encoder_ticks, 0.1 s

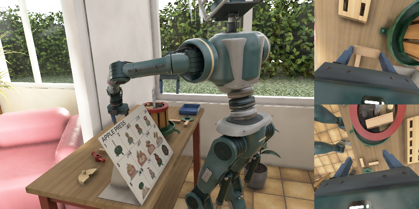R joints 81 18 -84 90 -90 85 -48, 443 10 257, -10 18 -98, 87 49 0, 90. L joints 84 45 -113 72 -77 53 -38, 546 298 117, 10 -18 -98, -87 -50 1, 75. Torso joints 437. Base. Camera -655 1003 648, 74 -60 -30, -65 -76 -6
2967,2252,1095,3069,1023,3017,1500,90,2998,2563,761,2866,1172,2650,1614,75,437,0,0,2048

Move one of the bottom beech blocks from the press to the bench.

2977,2151,1096,2983,1022,3015,1511,90,2939,2522,755,2773,1206,2606,1552,65,437,0,0,2048
